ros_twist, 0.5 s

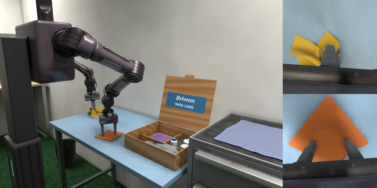R 347 -71 16, 0 0 -100, -91 42 0, 65. L 482 296 81, 11 -1 -99, -90 43 -10, 0. Base. Camera -363 -1035 523, 71 68 -21, 69 -72 0

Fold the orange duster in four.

right_twist: {linear: {x: -0.036, y: 0.003, z: 0.001}, angular: {x: 0.00, y: 0.01, z: 0.70}}
right_gripper: {position: 0.065}
left_twist: {linear: {x: 0.000, y: 0.000, z: 0.000}, angular: {x: 0.00, y: 0.00, z: 0.00}}
left_gripper: {position: 0.000}
cmd_vel: {linear: {x: 0.000, y: 0.000}, angular: {z: 0.000}}
